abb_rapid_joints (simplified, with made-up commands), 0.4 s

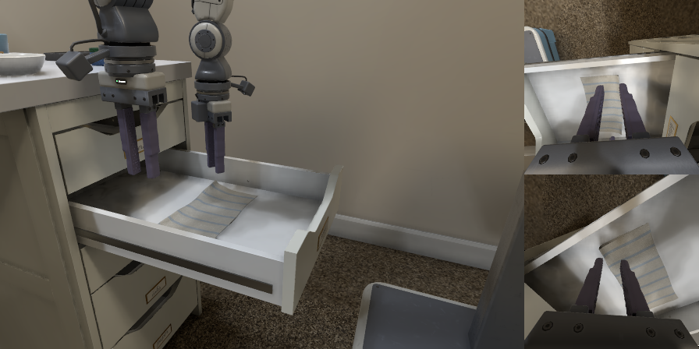R joints -12 78 93 -1 8 -42, 679 -101 541, 0 0 -100, -82 57 0, 28. L joints -10 67 103 1 10 -80, 678 112 609, 1 0 -100, 100 0 1, 24. Torso joints 635. Camera 339 478 797, 35 -86 -39, -92 -38 2
T_ROB_R: MoveAbsJ [-12.0,78.3,93.3,-1.4,8.2,-41.6], v10, fine, tool0;
T_ROB_R: g_MoveTo 28.1;
T_ROB_L: MoveAbsJ [-10.3,66.7,102.9,0.7,10.0,-80.2], v10, fine, tool0;
T_ROB_L: g_MoveTo 24.2;
Set_torso [635.0];

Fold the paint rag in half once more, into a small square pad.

T_ROB_R: MoveAbsJ [-12.7,78.1,98.1,2.2,3.7,-11.0], v60, fine, tool0;
T_ROB_L: MoveAbsJ [4.6,65.0,110.8,1.9,4.1,-96.2], v300, fine, tool0;
